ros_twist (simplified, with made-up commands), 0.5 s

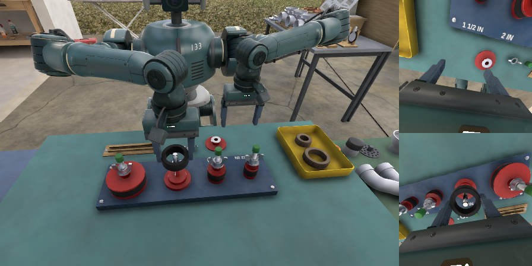R 498 -25 118, 0 0 -100, -1 -100 0, 64. L 349 175 92, 0 0 -100, 0 -100 0, 91. Base. Camera 837 -4 473, -76 8 -65, 10 99 1

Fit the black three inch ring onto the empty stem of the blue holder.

right_twist: {linear: {x: 0.000, y: 0.001, z: -0.105}, angular: {x: 0.00, y: 0.00, z: 0.00}}
right_gripper: {position: 0.061}
left_twist: {linear: {x: 0.000, y: 0.000, z: 0.000}, angular: {x: 0.00, y: 0.00, z: 0.00}}
left_gripper: {position: 0.091}
cmd_vel: {linear: {x: 0.000, y: 0.000}, angular: {z: 0.000}}
